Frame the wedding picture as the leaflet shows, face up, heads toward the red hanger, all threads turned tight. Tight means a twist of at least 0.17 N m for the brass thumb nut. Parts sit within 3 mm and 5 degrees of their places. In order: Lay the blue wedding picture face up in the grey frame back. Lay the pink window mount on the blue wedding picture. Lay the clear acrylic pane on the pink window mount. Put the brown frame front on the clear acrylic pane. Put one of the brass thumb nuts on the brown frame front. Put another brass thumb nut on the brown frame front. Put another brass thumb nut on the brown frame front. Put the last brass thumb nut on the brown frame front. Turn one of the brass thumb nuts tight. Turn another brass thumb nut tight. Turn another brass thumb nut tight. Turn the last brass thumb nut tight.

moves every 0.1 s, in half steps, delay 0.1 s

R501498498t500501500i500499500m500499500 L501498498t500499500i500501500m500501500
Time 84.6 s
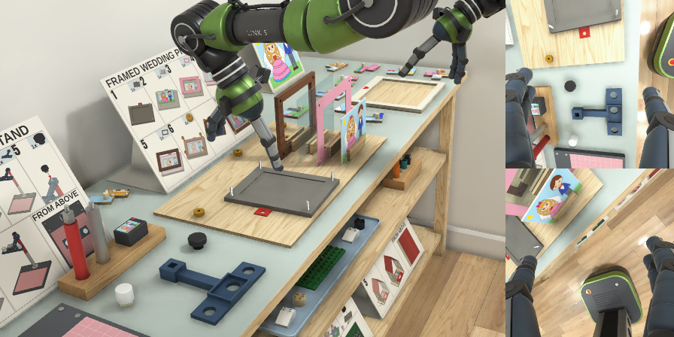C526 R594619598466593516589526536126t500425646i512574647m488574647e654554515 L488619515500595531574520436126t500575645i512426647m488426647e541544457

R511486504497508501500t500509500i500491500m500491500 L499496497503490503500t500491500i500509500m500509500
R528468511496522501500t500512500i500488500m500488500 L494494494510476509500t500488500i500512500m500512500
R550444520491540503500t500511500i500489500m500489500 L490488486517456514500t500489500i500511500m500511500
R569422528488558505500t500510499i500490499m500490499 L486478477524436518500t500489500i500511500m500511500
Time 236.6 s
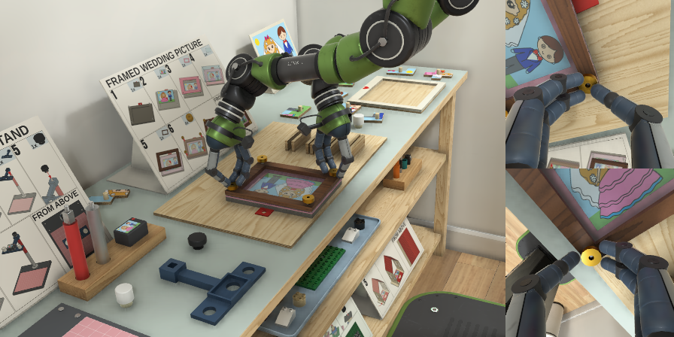C526 R535661571500600500450500587019t500482646i512517647m488518647e604574604 L476660563500600501418500442006t500510642i512484646m488488645e558576527

Rt500515492i500488494m500487494
Rt500522488i500482492m500481492
Rt500522488i500482492m500481492
Rt500522489i500482492m500481492
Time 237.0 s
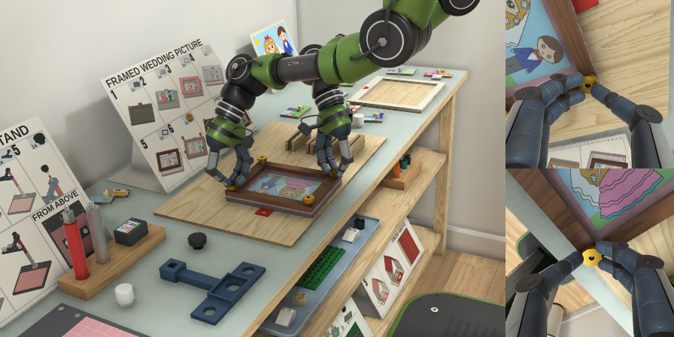C526 R535662571499600500450500587014t500485644i512515646m488516647e605574604 L476660563500600501418500442006t500510642i512484646m488488645e558576527

hold
Rm500480491
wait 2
R502498501498514499500
R502500501498528499500
R500500500498538499500
R501500498500542500500
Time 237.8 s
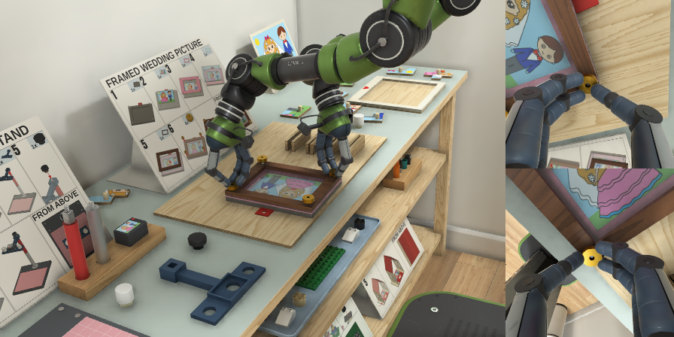C526 R535662571499600500455500589014t500485644i512515646m488516647e606575605 L476660563500600501418500442006t500510642i512484646m488488645e558576527

R501500498500542500500
R500500500500542500500
R502500501500542500500
R504500499500542500500
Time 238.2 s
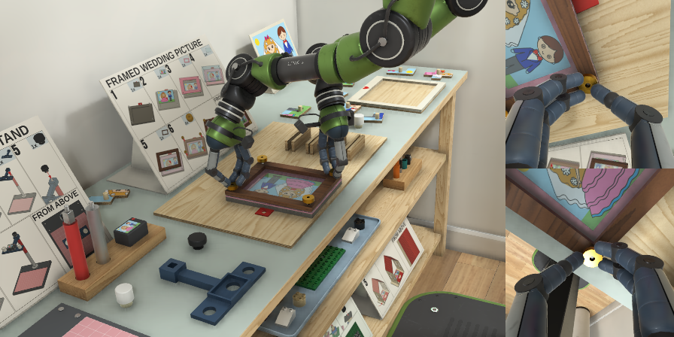C526 R534662571500600500480500598013t500485644i512513645m488517646e611576606 L476660563500600501418500442006t500510642i512484646m488488645e558576527

R504500499500530500500
Ri500486494m500479491
hold
hold
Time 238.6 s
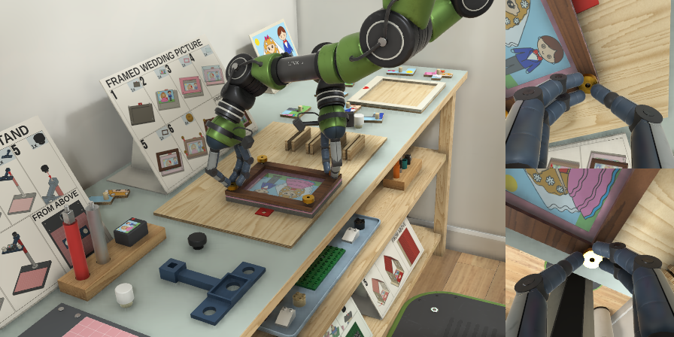C526 R534662571499600500496500600013t500485644i512512645m488517646e613576606 L476660563500600501418500442006t500510642i512484646m488488645e558576527

hold
R506500500500514500500
R506500500500528500500
R506500500500538500500
R506500500498540499500i500489495m500477490
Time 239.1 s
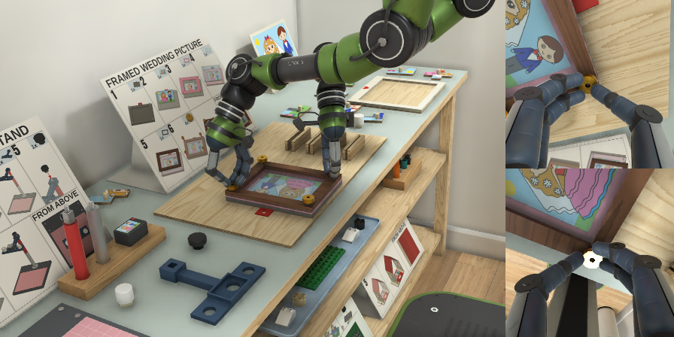C526 R534662571499600500505500600012t500485644i512511645m488518647e615577607 L476660563500600501418500442006t500510642i512484646m488488645e558576527

R508502501498540499500
R508502501500538500500i500492497
R508502501501528498500
Ri500495498m500475489
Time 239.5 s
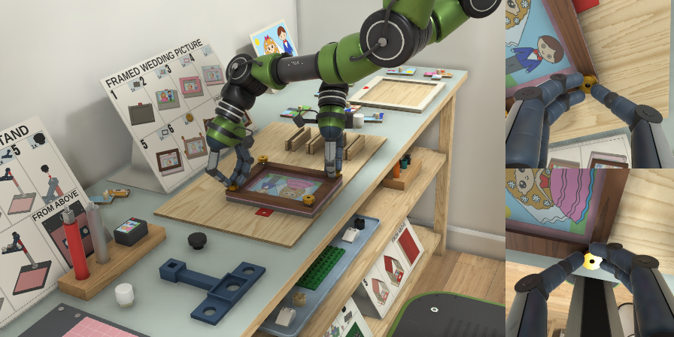C526 R533662571499600500526501597010t500485644i512507644m488519647e618577607 L476660563500600501418500442006t500510642i512484646m488488645e558576527

hold
hold
R509502499500502500500
hold
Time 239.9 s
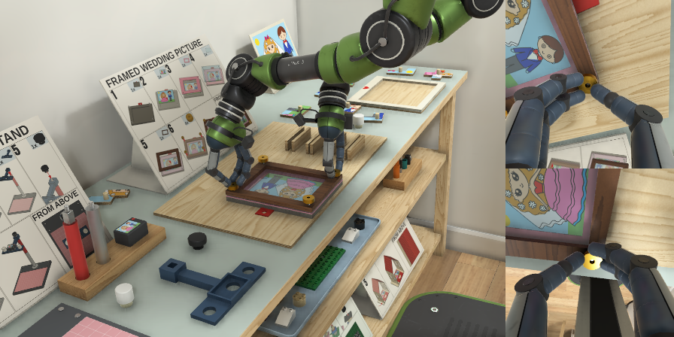C526 R533662571499600500530500595010t500485644i512507644m488519647e618577607 L477660563500600501418500442006t500510642i512484646m488488645e558576527

hold
hold
R506500500t500511496i500498499m500486495 L503502497t500487494i500515494m500512494
R503498499500500500500t500499500i500499500m500499500 L503498499t500498499i500506498m500503498
R503496499t500498500i500502500m500501500 L502498501t500510503i500496500m500493500
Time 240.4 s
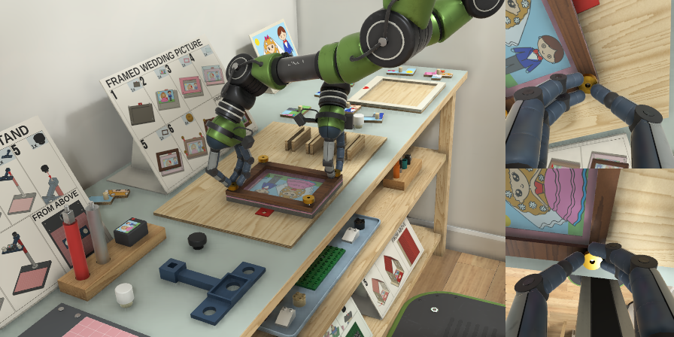C526 R533662570499600500531501595012t500485644i512507644m488520647e619577607 L477660563500600500418500443006t500510642i512484646m488488645e558576527

R503494499t500497500i500503500m500502500 Lt500515504i500492501m500489501
R506484500t500497500i500504500m500503500 Lt500517504i500491501m500487502
R506470502502498501500t500494501i500512501m500504500 Lm500492501
R499450508506486506500i500515502 Lt500503500i500498500m500497500
